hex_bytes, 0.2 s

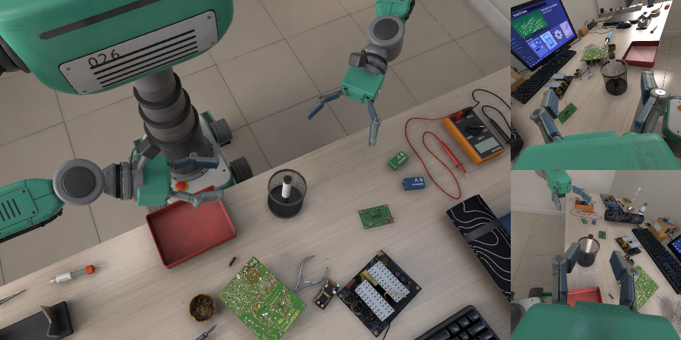R -85 625 268, 93 33 16, 18 -2 -98, 50. L 153 671 390, -47 27 -84, -86 6 50, 116. Camera 843, -2 91 41, 100 2 0

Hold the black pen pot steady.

7987A7A1D7E77678359107528BA94976D7AE7F1000
